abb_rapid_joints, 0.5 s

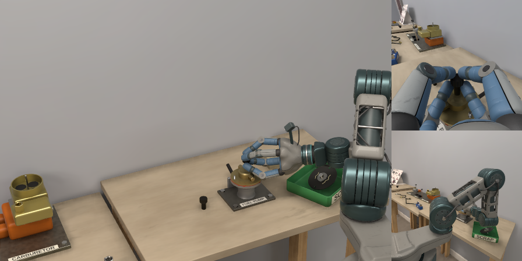R joints 36 24 45 135 -81 3 44, 598 -146 134, 83 54 -15, 29 -65 -70, 18, tips 0 -16 158, 17 0 157, 0 21 158, -20 0 158. Torso joints 591. Base. Camera -460 1125 1142, 62 -62 -48, -72 -69 -4
MoveAbsJ [36.5,23.6,45.3,135.1,-80.8,2.9,43.6], vmax, fine, tool0;
g_MoveTo 17.6;
Set_thumb [0.0,-15.7,158.1];
Set_index [16.5,0.0,157.0];
Set_middle [0.0,20.9,157.9];
Set_ring [-20.3,0.0,157.7];
Set_torso [590.6];
Set_base [0.0,0.0,0.0];

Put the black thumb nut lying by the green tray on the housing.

MoveAbsJ [36.5,23.6,45.1,135.3,-80.7,2.8,43.6], vmax, fine, tool0;
g_MoveTo 2.4;
Set_thumb [-1.0,-8.2,154.8];
Set_index [10.0,2.0,153.8];
Set_middle [-3.0,7.8,151.8];
Set_ring [-6.3,2.0,150.7];
